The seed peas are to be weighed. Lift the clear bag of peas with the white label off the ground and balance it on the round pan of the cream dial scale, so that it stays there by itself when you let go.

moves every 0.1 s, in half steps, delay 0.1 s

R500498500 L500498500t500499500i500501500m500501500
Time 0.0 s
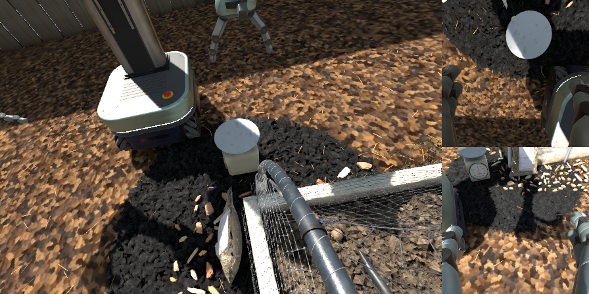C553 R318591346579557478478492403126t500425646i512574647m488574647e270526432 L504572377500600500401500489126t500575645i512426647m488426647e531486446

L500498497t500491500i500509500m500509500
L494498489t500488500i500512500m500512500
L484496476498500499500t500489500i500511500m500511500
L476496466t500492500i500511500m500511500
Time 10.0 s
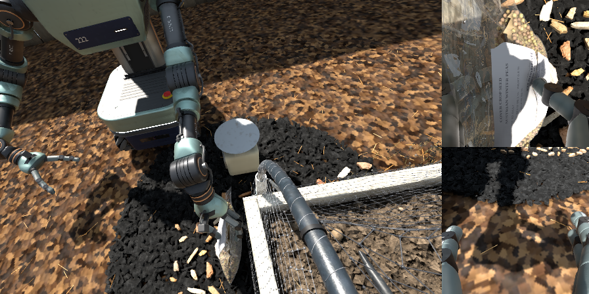C553 R317651346579557478478492403126t500425646i512574647m488574647e271586431 L480653282525588458404528503040t500528644i512471645m488472645e458592384

Lt500474490i500520495m500520495
Li500520495
Lt500475490m500519494
R502494501 L499500502t500475490i500519495
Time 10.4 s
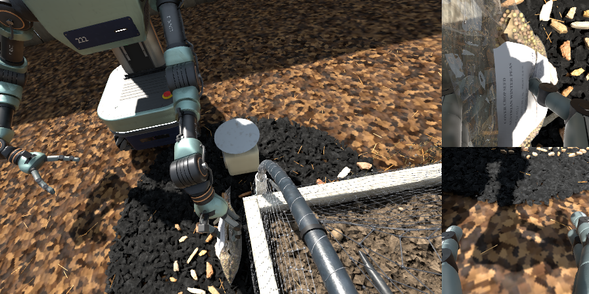C553 R317651346579557478478492403126t500425646i512574647m488574647e271586431 L480653282525588458404528503028t500523644i512477645m488478645e458592385

R502484501e500488500 L499490502m500518494e499490502
R500472500e500474500 L499474502t500475490i500519495m500519494e499474502
R499456502e500460500 L500458500t500474489e500462500
R499446502e494450500 L501442498i500518494m500519493e499458502
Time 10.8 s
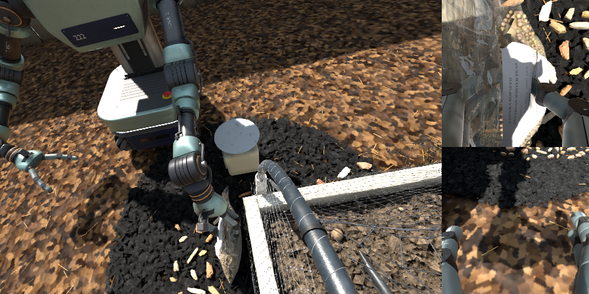C553 R318647345579557478478492403126t500425646i512574647m488574647e270583432 L480650282524588459404528504023t500520644i512480645m488480646e457590385

R499444502e494448500 L503432497t500474488i500518493m500520492e500456500
R502452501e501458498 L501436496i500518493e500456500
R502458501e504462498 L499440502t500474488e499458502
R500456500e503462500 L499440502e499458502
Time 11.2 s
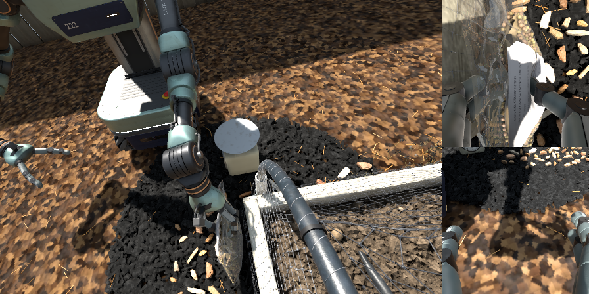C553 R318637346579557478478492403126t500425646i512574647m488574647e269572432 L480640282524588459404528503021t500520644i512482645m488482646e458581385

R500452500e501458498 L500440500m500519492e500456500
R500452500e501458498 L500446500i500518494e498456499
R500460503e503464500 L499450502e498458499
R500460503e503464500 L499450502t500474487m500519492e498458499
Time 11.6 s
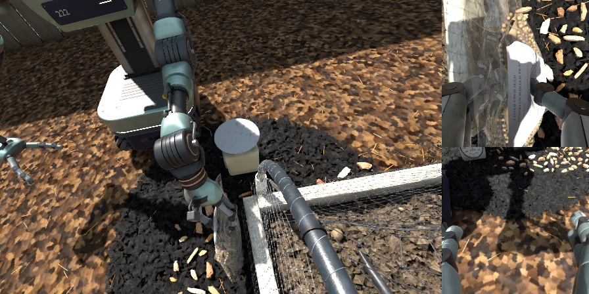C553 R317627345579557478478492403126t500425646i512574647m488574647e269563432 L480630282524588458404528503020t500520644i512483645m488482646e458572385

R500462503e506466500 L499454502t500473487m500520492e498456499
R500472500e513476498 L500466503e500458497
R500484500 L500480503e501472496
L500488500i500518493e501488496
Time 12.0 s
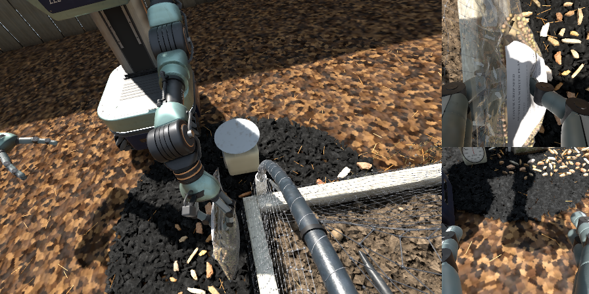C553 R318621346579557478478492403126t500425646i512574647m488574647e270556432 L480624282524588458404528503019t500519644i512483645m488482646e457564385

Le500500497
Lt500473487
Lm500520491
hold
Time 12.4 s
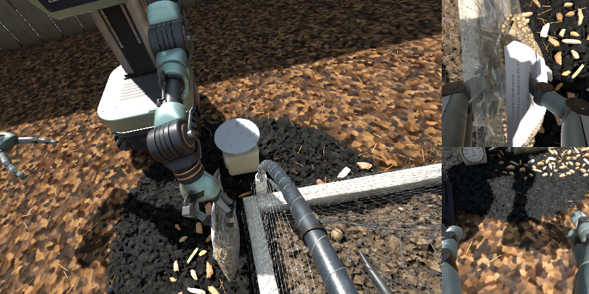C553 R318621346579557478478492403126t500425646i512574647m488574647e270555432 L480624282524588458404528503019t500519644i512484645m488483646e457562385

hold
L499484502
L497474503
L495460503
L492448503t500473487
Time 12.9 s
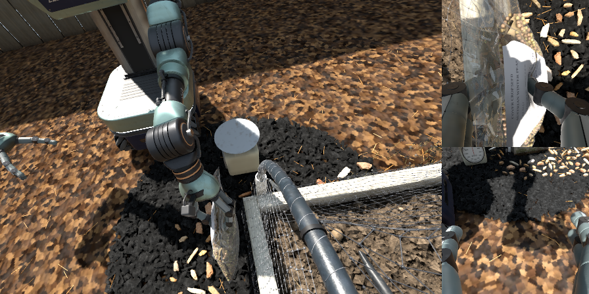C553 R318621346579557478478492403126t500425646i512574647m488574647e270555432 L480622282524588458404528503018t500519644i512484645m488483646e457563385

L489430506502500501500
L487418512503500503500
L486402522503500505500
L487396536506498508500
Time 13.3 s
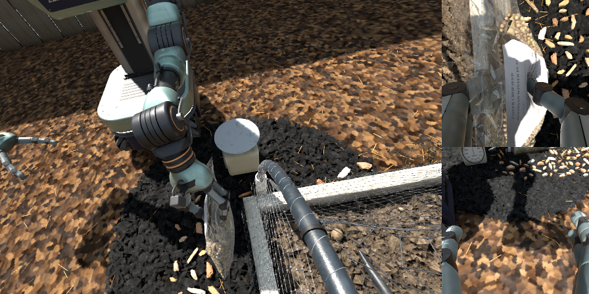C553 R317621346579557478478492403126t500425646i512574647m488574647e270555432 L478611283523588459404527503018t500518645i512484645m488483646e456564386

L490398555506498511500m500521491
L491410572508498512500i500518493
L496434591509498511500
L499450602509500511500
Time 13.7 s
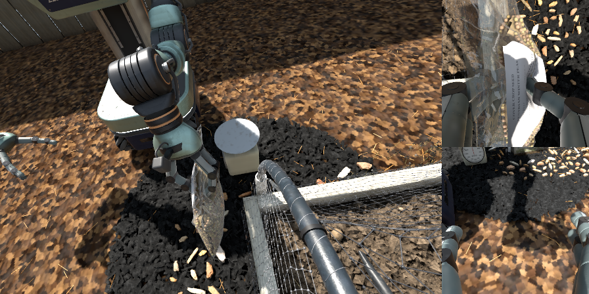C553 R317621346579557478478492403126t500425646i512574647m488574647e270555432 L475593293517591463402520503017t500518645i512484645m488483646e457567389

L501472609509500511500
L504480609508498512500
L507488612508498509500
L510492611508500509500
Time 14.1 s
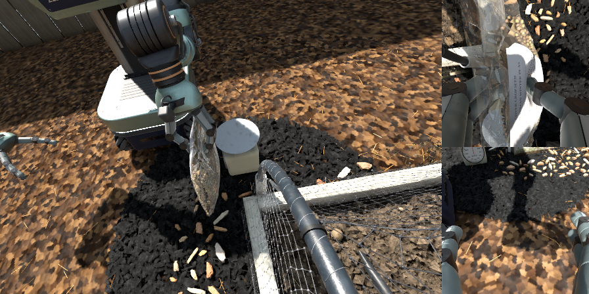C553 R317621346579557478478492403126t500425646i512574647m488574647e270555432 L475587315510594468401512504017t500518645i512485645m488483647e462574401

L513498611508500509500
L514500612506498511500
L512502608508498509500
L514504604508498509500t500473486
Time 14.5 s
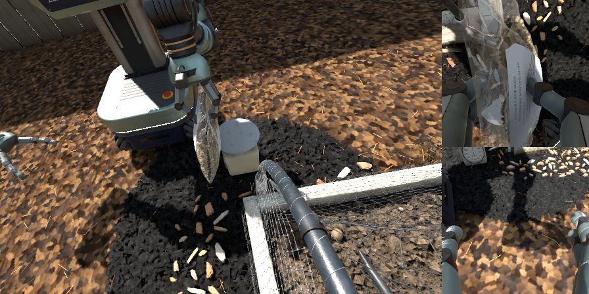C553 R317621346579557478478492403126t500425646i512574647m488574647e270555432 L477587338505596471400506503017t500518645i512485645m488483646e477578419

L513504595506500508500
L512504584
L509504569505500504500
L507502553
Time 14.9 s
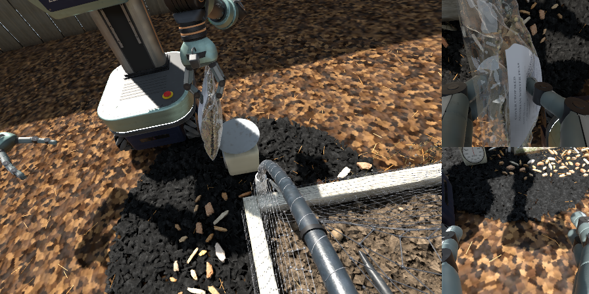C553 R318621346579557478478492403126t500425646i512574647m488574647e270555432 L479590358501597474400502503017t500518645i512485645m488483646e500569440

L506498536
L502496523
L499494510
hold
